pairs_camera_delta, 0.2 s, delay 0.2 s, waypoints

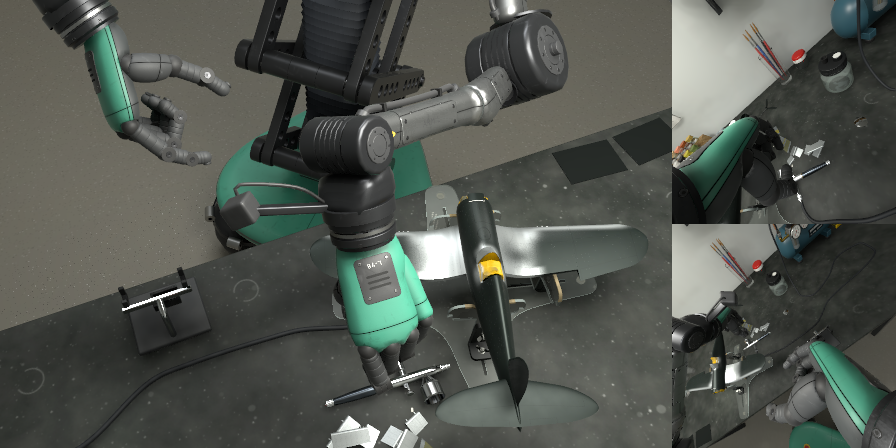R -134 -107 698, 85 23 47, -24 97 -2, 39, tips 15 9 125, 15 84 125, 6 43 74, -10 41 66, -22 39 60. L 28 129 669, 0 57 82, -32 -78 54, 13, tips 17 -27 106, 17 -66 108, 6 -43 74, -10 -40 66, -21 -39 59. Camera 748, 0 -56 -83

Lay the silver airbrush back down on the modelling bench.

done
